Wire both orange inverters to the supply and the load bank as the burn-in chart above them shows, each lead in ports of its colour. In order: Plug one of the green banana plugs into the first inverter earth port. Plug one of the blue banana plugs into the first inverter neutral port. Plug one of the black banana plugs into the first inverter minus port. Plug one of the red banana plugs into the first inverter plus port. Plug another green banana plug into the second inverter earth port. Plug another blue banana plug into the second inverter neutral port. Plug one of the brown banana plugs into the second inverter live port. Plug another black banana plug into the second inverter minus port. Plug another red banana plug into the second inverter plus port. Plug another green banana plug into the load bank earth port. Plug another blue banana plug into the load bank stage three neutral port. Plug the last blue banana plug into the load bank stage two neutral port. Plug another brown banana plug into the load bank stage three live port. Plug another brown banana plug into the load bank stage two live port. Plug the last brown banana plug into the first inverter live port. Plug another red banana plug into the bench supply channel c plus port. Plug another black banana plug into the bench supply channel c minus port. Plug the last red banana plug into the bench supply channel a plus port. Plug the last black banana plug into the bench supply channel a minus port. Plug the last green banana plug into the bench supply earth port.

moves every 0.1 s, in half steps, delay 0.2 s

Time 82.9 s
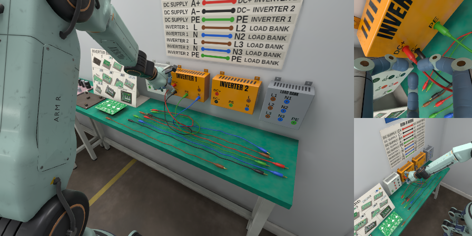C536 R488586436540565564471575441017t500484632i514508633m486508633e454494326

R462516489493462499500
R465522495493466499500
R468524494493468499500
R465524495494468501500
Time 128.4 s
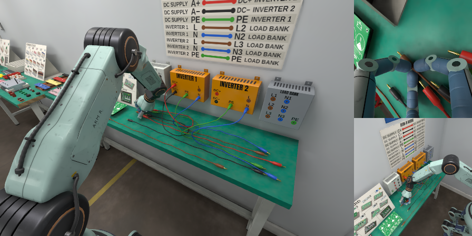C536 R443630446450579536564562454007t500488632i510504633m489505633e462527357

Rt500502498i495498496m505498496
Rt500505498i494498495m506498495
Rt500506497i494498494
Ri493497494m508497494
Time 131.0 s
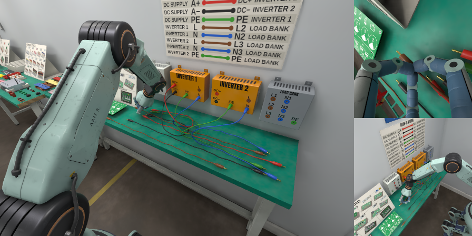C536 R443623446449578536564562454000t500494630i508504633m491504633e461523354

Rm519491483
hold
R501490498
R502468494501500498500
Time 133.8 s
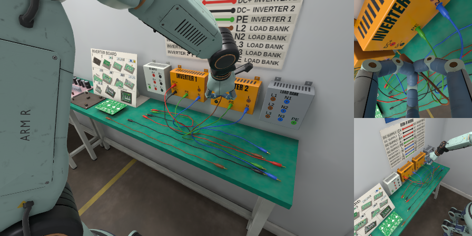C536 R543579389523579557474561425000t500494630i508504634m491504634e468489308

R567536491500522503500
R541532503
R524524509500504500500
hold
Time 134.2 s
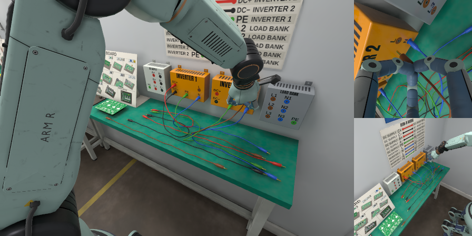C536 R562585384533579551457561434000t500494630i508504634m491504634e477494311

R500502503
hold
hold
hold
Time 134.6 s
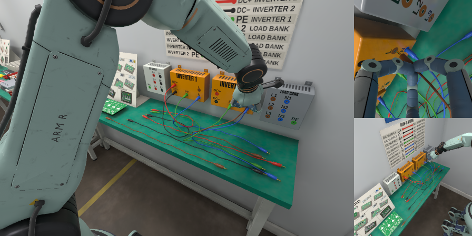C536 R565588385533579551455561434000t500494630i508504634m491504634e480497313

hold
hold
hold
R501502506498498499500
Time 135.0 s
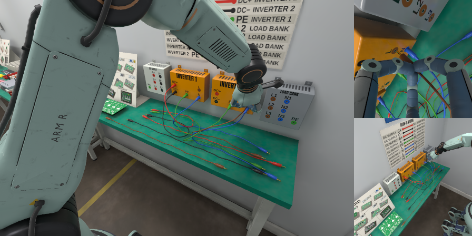C536 R565588385534579551455561434000t500494630i508504634m491504634e480497313

R500504513
R500506513497498500500
R499506507
R499504504500500500500
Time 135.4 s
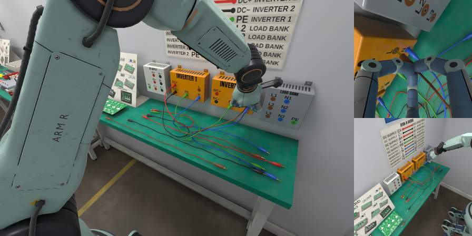C536 R565589386534580550456561434000t500494630i508504634m491504634e481497314

R499504504
R499506507
R499506507
R502504507
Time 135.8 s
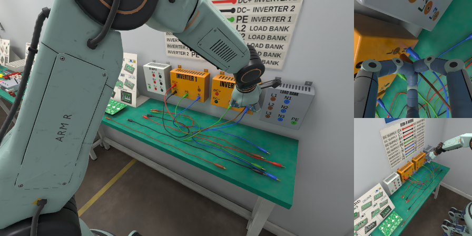C536 R565590387533580550456560433000t500494630i508504634m491504634e481498315

R505500507
hold
R502500504m519490483
hold
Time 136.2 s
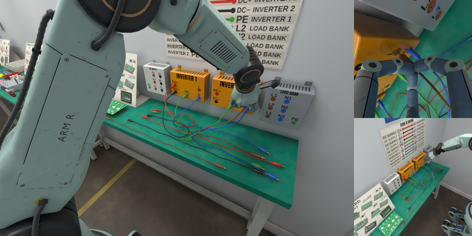C536 R565591389533580550456560433000t500494630i508504634m491504634e482499316

hold
hold
R505500504
R505500507
R507500511t500509494
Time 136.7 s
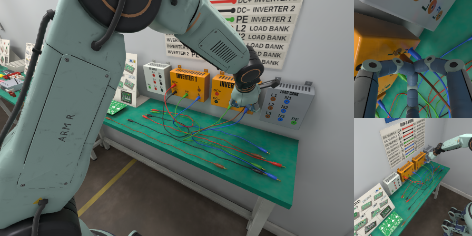C536 R565590389533580550456560433000t500494630i508504634m491504634e482499316

R508502512
R510500513
R511500515t500509494
R512500517
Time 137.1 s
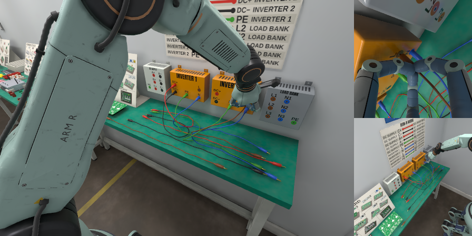C536 R566590390533580550456560433000t500495630i508504634m491504634e483500316

R512500517
R510500513i480488482
hold
hold
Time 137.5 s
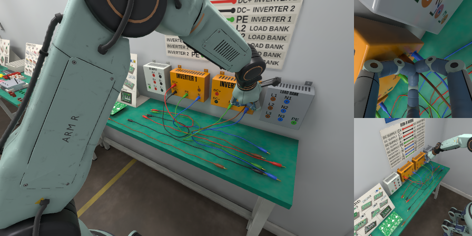C536 R567590391533580550456560433000t500496629i508506634m491506634e484500317

R503502505t500506495i482488484m518489484
R500502500t500499499i491494491m509494491
R498504499t500491502i501500497m499500497
R500502500t500489503i505503499m495503499
R497496495t500489504i506504500m494504500
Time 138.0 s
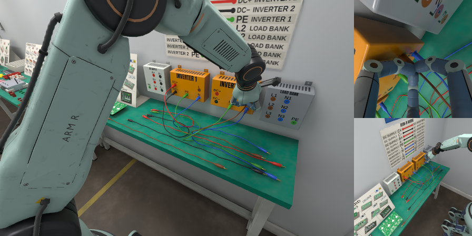C536 R567590391533580550456560433000t500495629i508505634m491505634e483500317

R495490488t500490504i506504501m495504501
R486484476502504501500t500495502i503502501m498502501
R479482462504512501500t500499500i500501500
R478490445514528502500t500502499i499500500
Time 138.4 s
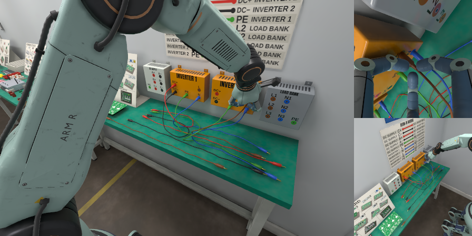C536 R566590390533580550456560433014t500485632i513507632m487507632e482499316

R478504432522544502500m500499500
R482516431516550503500
R488524436507548504500
R492526447503540503500
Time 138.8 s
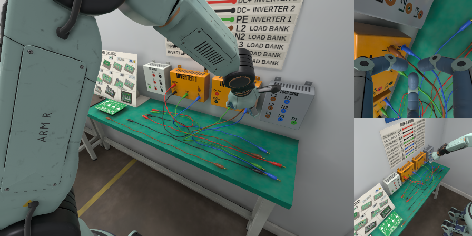C536 R562587379542575551444566450017t500483632i514508633m486509633e474492309

R495524456502536501500
R496524458502534501500
R495526456502534501500
R496526458501532498500
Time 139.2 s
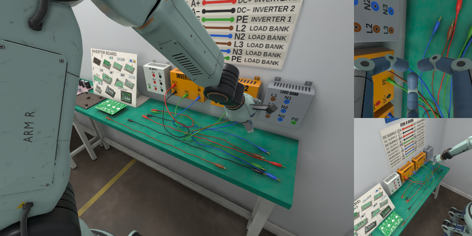C536 R560592366555574538430566473017t500484632i514508633m486508633e470490307

R497526456501534498500
R500532450500542497500
R502542447496550499500
R505560450489554504500
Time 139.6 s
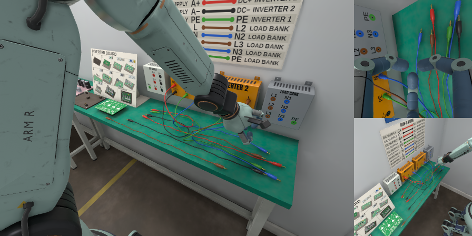C536 R560597356564573525426567493017t500484632i514508633m486508633e469490308

R508574460485550508500
R507580472485534511500
R507572488488516511500
R505558494492508506500
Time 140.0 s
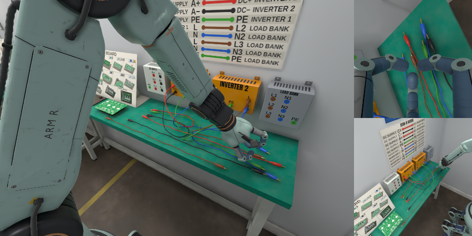C536 R561610345565576495426565518016t500484632i514508633m486508633e476496315

R504540498495502503500
R502520501
hold
hold
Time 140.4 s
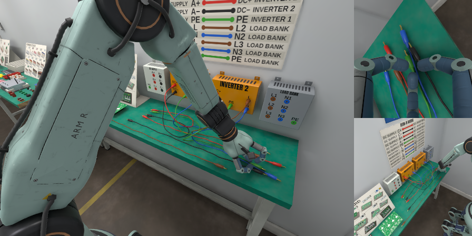C536 R562622343560578485424562520016t500484632i514508633m486508633e484503322

hold
R507510498502502501500
R514522496500506503500
R514526496
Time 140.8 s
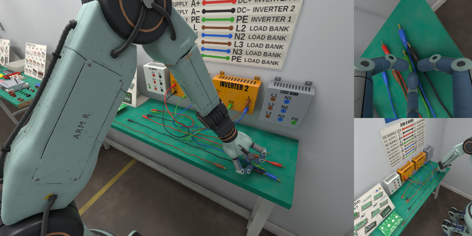C536 R562623343560579485424562519016t500484632i514508633m486508633e484504322

R507522498
R501518498
R500514500
R500510500
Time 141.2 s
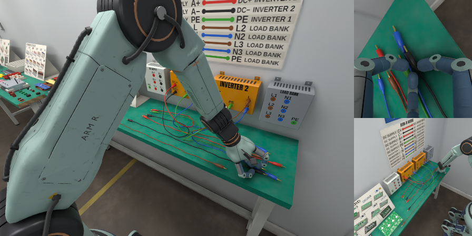C536 R564629342559579483424561521016t500484632i514508633m486508633e488507324

hold
Rt500504500i496497500m504500501
R504506498498500499500
Rt500504500i496498500m504500501
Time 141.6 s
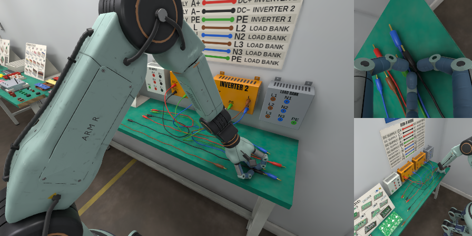C536 R564629342559579484424561522015t500484632i514508633m486505632e488508324

Rt500504500i495498500m505499500
Rt500504500i495498500m505499500
Rt500504500i496497500m501501500
Rt500504500i495497499
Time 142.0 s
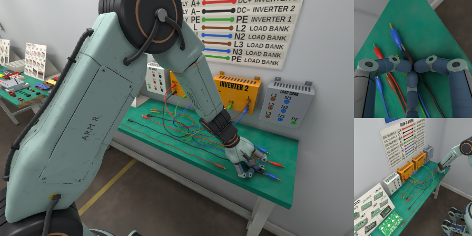C536 R564629342559579485424561521008t500489632i509505633m488505633e488508324

Rt500504500i500500499
Rt500505500
Rt500500499i498498498
Rt500504497i491494494m508497495
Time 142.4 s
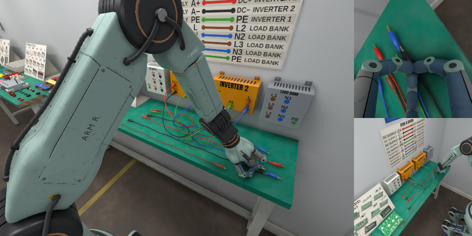C536 R564629342559579485424561521003t500493633i507505634m487505633e488508324

Rt500508493i485490488m515493490
Rt500512490i481488483m519491485
hold
Ri482488483
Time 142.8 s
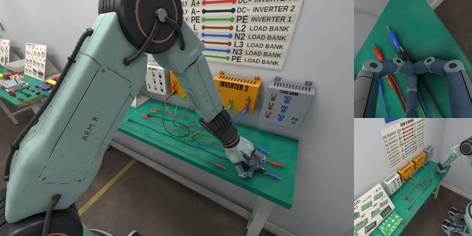C536 R564629342559579485424561521002t500495632i506505633m488504633e488508324

hold
hold
hold
R503504497
